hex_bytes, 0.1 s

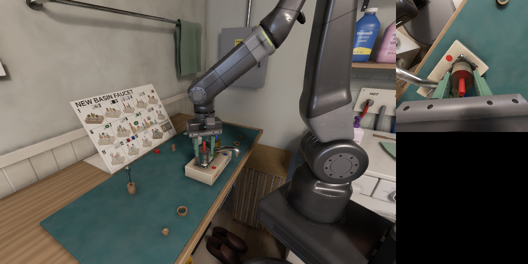R 20 334 552, 0 100 0, -97 0 -25, 44. Base. Camera 441, 0 42 91, 100 0 0

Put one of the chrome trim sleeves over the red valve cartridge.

80080080080080080076D800800800
